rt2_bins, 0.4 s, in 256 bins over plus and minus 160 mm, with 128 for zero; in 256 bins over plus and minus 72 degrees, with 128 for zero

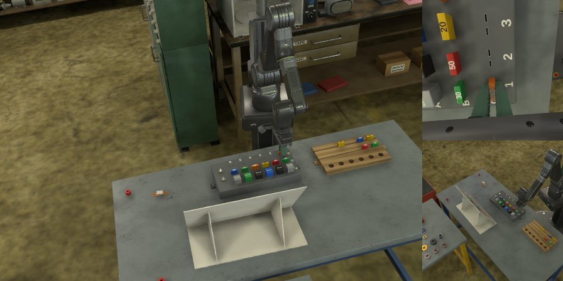R 487 42 66, 0 0 -100, -97 -24 0, 8. Base. Camera 1976 -102 1406, -76 -8 -64, -2 100 -9

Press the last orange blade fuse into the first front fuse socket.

0 128 128 128 128 128 128 209 128 128 128
